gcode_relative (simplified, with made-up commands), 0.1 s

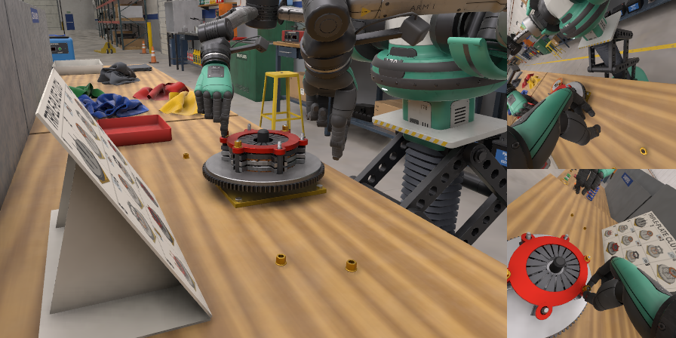R 521 -43 121, 0 0 -100, 34 94 0, 1, tips 16 35 124, 16 58 125, 7 45 63, -10 42 56, -22 42 51. L 447 286 160, 0 0 -100, 63 78 0, 9, tips 15 -30 124, 15 -64 125, 6 -43 74, -10 -40 66, -21 -39 59. Base. Camera 797 820 342, -35 -88 -32, -93 37 -1

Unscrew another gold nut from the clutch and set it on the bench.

T1 G91 G1 X0.0 Y0.0 Z0.0 A0.0 B-0.1 C9.5 S0.4
